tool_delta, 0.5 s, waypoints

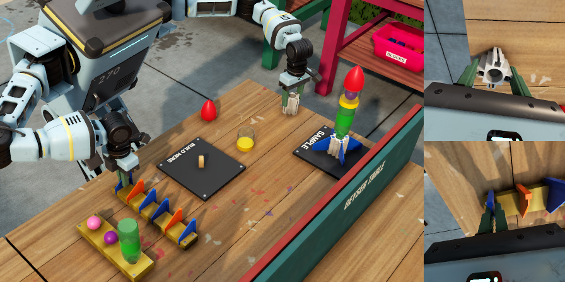R -244 1061 1009, 0 100 0, 74 0 -67, 6. L 312 1055 1422, 0 100 -1, -81 0 -59, 58. Base. Camera 1105, 1 66 75, 100 -2 0

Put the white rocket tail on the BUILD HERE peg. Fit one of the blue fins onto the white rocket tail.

R500500500500500500497 L500501481500500500497
